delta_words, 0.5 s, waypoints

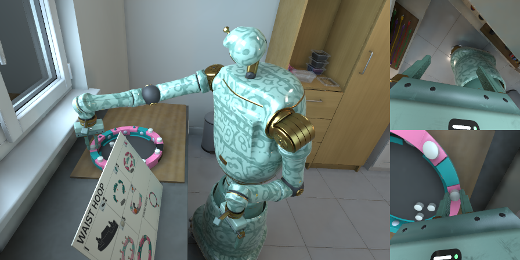R -397 686 865, 0 100 0, -90 0 -44, 23. L 204 843 581, 0 100 0, -45 0 89, 110. Base. Camera 1533, 5 54 84, 100 -8 0

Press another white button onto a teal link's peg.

R down 4 tipaway 0 open 13 L left 1 down 1 tipaway 0 B500500500
